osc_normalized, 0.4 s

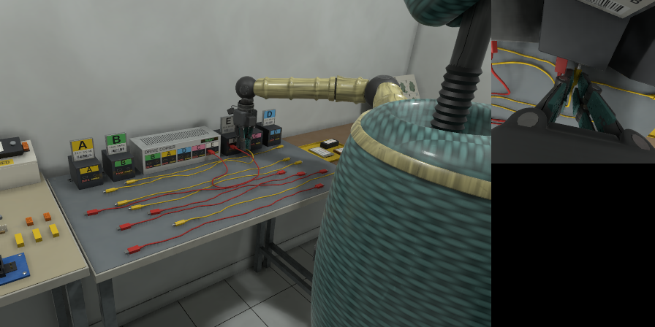R 664 -680 58, 0 0 -100, -48 -88 0, 11. Base. Camera 113 577 598, 36 -84 -41, -91 -42 6

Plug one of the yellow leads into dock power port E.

[0.001, -0.009, -0.007, 0.000, 0.000, 0.000, 1.00, 0.000, 0.000, 0.000]
